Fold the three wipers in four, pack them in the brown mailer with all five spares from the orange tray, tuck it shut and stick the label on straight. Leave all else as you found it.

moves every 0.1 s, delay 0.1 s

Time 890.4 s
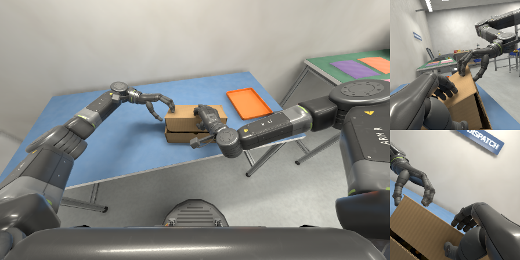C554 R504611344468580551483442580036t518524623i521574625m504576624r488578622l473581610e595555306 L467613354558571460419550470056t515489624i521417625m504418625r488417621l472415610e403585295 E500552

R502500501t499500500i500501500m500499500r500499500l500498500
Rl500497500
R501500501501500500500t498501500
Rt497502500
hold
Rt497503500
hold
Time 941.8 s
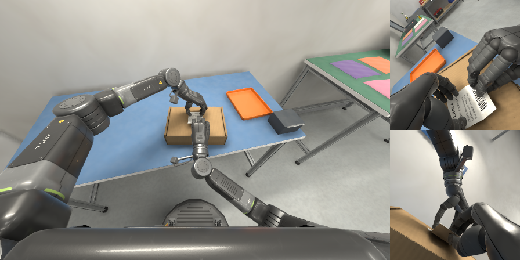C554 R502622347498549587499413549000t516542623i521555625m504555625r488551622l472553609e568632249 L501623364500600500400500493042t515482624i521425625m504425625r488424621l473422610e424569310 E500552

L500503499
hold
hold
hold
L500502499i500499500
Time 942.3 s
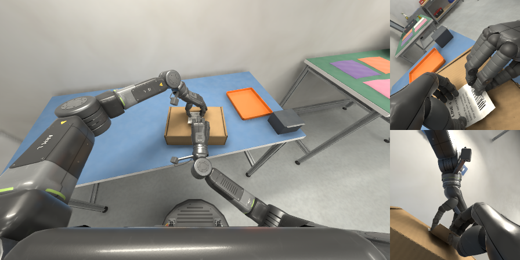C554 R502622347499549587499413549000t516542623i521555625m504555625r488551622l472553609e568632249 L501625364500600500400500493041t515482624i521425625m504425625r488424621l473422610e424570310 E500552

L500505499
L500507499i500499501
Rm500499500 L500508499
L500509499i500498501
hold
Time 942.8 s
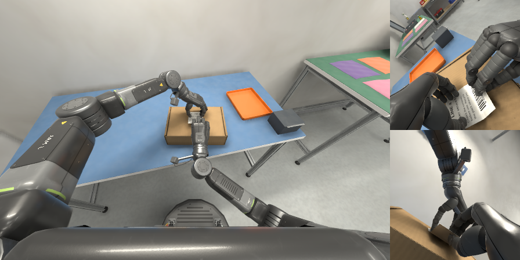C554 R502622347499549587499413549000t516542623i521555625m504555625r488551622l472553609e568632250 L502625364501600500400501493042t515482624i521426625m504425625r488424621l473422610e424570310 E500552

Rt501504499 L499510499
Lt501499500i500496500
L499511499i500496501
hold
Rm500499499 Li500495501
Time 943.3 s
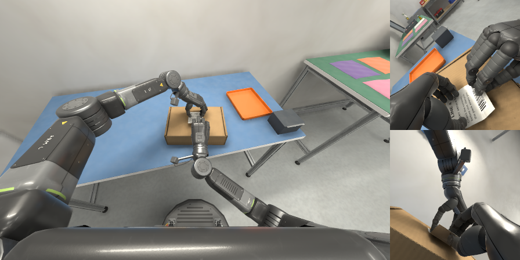C554 R502622348499549587499413549000t516541623i521555624m504555625r488551622l472553609e568632250 L502625364500600500400500493042t515482624i521426625m504425625r488424621l473422610e425570310 E500552

Rt501505498r500499500 Lt501498501
Rm500499500
Li500494501
hold
hold
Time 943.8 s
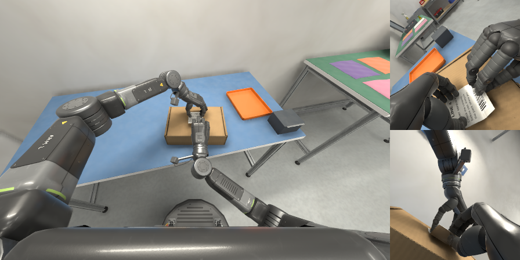C554 R502622347499549587499413549000t516541623i521555624m504555625r488551622l472553609e568632250 L502625364500600500400500493041t515482625i521426625m504425625r488424621l473422610e425570310 E500552

Rt500502499i500499500 Li500494500
R501498500t500499500i500499500m500500499
R501497501i500501500m500501500r500501500l500501500
R501497502t500499500i500503500m500503500r500502500l500502500
R501497502t500501500i500502500m500501501r500501500l500501500
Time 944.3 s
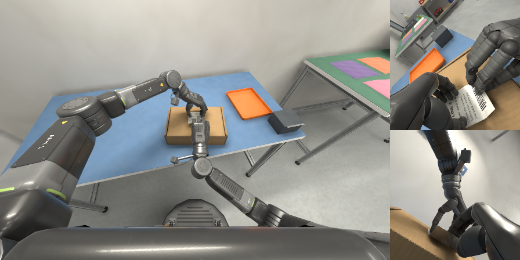C554 R502621348499549587499413549001t516539624i521555624m504555625r488551622l472553609e568632250 L502625364500600500400500493043t515482625i521423625m504425625r488424621l473422610e425570310 E500552

R500497501t500500499i500502500m500501500r500502500l500501500 Lt500499499
R500497501t499495500i500505500m500506500r500508500l500506500 Li500498500m500499500
Rt499493500r500511500l500510500 Li500499501
R501499500t499493500i500504501 Li500498501
R501500498t499495500i500502501m500502500l500506500 Lt500494500i500502500m500501500
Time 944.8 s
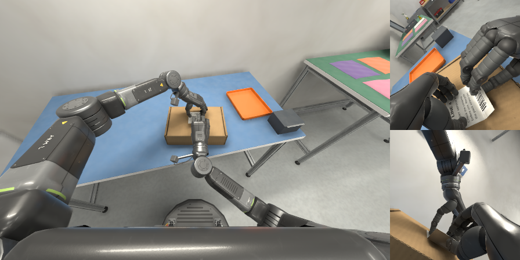C554 R502620348499549587499413549012t516533624i521560624m504561625r488559622l473560609e568632250 L502625364500600500400500492043t515482624i521423625m504425625r488424621l473422610e425570310 E500552

R501501496 Lt500492499i500503499
R501501495t498500500l500501500 L500511499
R501500495 Li500503500
R501499494t498503499
R501499493t498504499
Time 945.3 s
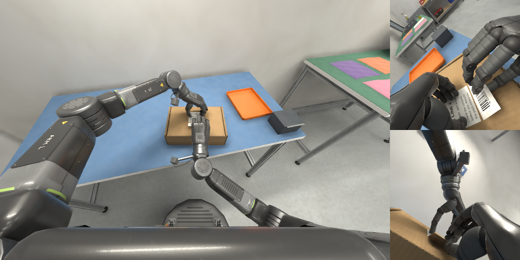C554 R502621346499549587499413549021t516526625i521562625m504563625r488563622l473566609e568632249 L502625364500600500400500493041t515482624i521425625m504426624r488424621l473422610e425570310 E500552

R501498491t498506499
R500498490t498506499
R501499500t498507498
R501499503t499503499 Lt500494500
Rt501500500
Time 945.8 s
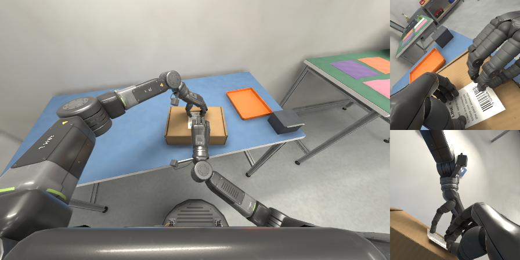C554 R502621345499548587499413548015t514532624i521562625m504563625r488563622l473566609e569633248 L502625365500600500400500492039t515480623i521425625m504426624r488424621l473422610e425571311 E500552

Rt501498501 Li500501500
hold
hold
R501497495 L499506499t500496500
R501495489 L498502499t500495499m500501500r500506500l500506500
R502495483 L498498500t501494499i500502500
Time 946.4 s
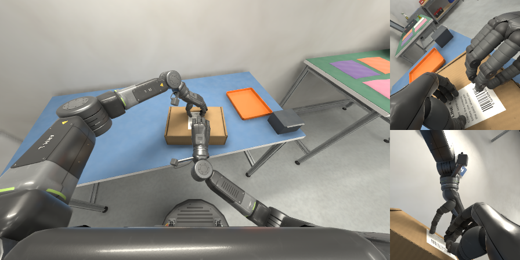C554 R502620344498549587499413549017t515531624i521562625m504563625r488563622l473566609e569633248 L502625364500600500400500493038t515479624i521425625m504426624r488424621l473422610e425570310 E500552

R502497480 L498495501m500502500
R502498475 L499494503t500497500i500503500r500502500l500502500
R503500471 L500494504t500498500m500502500r500502500l500502500
R503501476 L501497504t499502502m500501501r500502500l500503500
R502501487 L501498503t499500502i500503501m500503501r500502500
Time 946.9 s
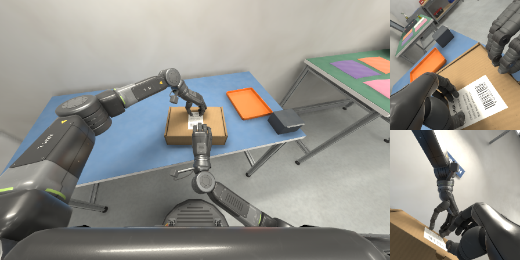C554 R503619333498549587499413549017t515531624i521562625m504563625r488563622l473566609e571633240 L501624365500600500400500493029t516473623i521428625m504429624r488431621l473429610e425569310 E500552

Lt500499501m500504501
Li500504500m500504500
Lt500500499
R500499497 L500499500i500502500
R501500490 L500498503
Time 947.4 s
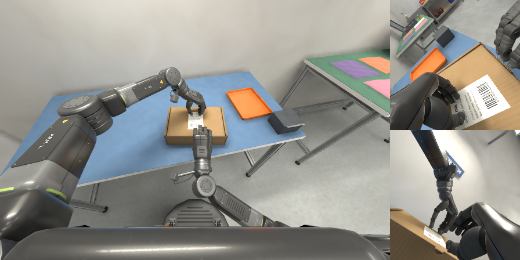C554 R503620331499549587499413549017t515531624i521562625m504563625r488563622l473566609e572633237 L501623366500600500400500493025t515473624i521433625m504433625r488433621l473431610e426569310 E500552

R502503484 L501497505i500501500
R502507483 L501498507t500499501
R502512486 L501499507
R503520490 L500500508
R504526495 L500500507
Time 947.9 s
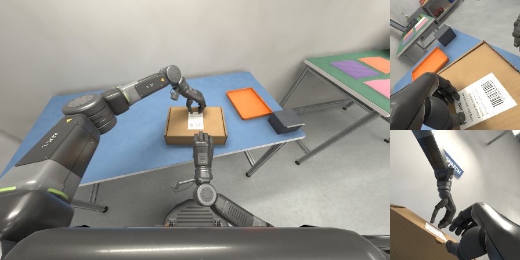C554 R504623325498549587499413549017t515531624i521562625m504563625r488563622l473566609e574633233 L501623369500600500400500493024t515473625i521434625m504433625r488433621l473431610e428569311 E500552

R503526500 L500501505
R502523504 L500501503
R501518507 L500502501
R501514508 L500502500
R501507505
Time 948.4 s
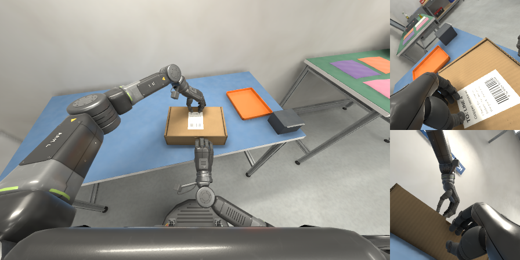C554 R505635326498549587499413549017t515531624i521562625m504563625r488563622l473566609e576632232 L501624371500600500400500493024t515472625i521434625m504433625r488433621l473431610e431569311 E500552

L500500500
R500499499
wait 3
L500499499
R499499499
hold
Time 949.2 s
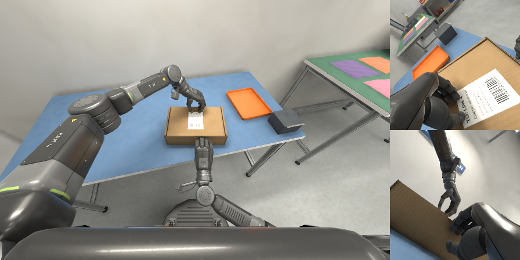C554 R506636327498549587499413549017t515531624i521562625m504563625r488563622l473566609e576632233 L501624371500600500400500493024t515472625i521434625m504433625r488433621l473431610e431570311 E500552

hold
hold
L500500499
L500503499
L500505499
L500507499t500500499
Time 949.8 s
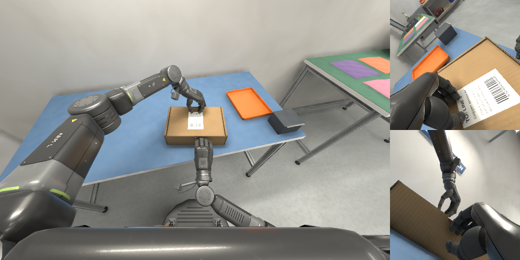C554 R505636327498549587499413549017t515531624i521562625m504563625r488563622l473566609e575633233 L501625371500600500400500492024t515472625i521434625m504433625r488433621l473431610e431570311 E500552

L500508499
L500508500t500501500
L500508499
L499508497
L499508494
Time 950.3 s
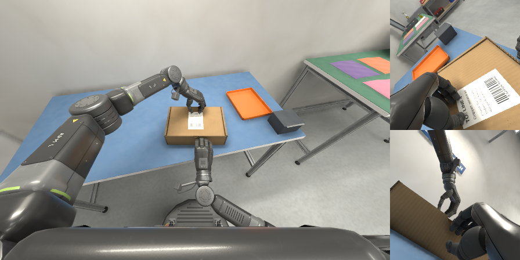C554 R505636327498549587499413549017t515531624i521562625m504563625r488563622l473566609e575633234 L501625372500600500400500492024t515473624i521434625m504433625r488433621l473431610e432570312 E500552

L499508492t501500500
L499508490t502500500
L499509488i501499501
L500509485t504500501m501501500
L500509483t504500501
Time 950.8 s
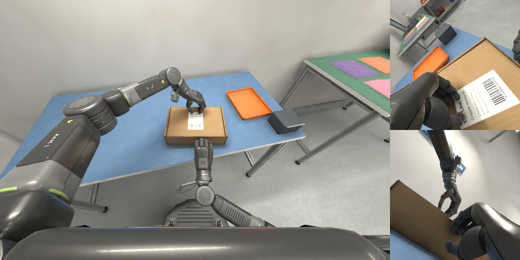C554 R505636327498549587499413549017t515531624i521562625m504563625r488563622l473566609e575633233 L501625369500600501400501492024t514472624i521435625m503433625r488433621l473431610e428570310 E500552

L500509482i501498501
Ri500501500 L500509481
Ri500502500 L500510479t502502500i500498500m502503499
Ri500504501m500503502 L501510477i500498500m503504499
L502510475t501503501m504505499
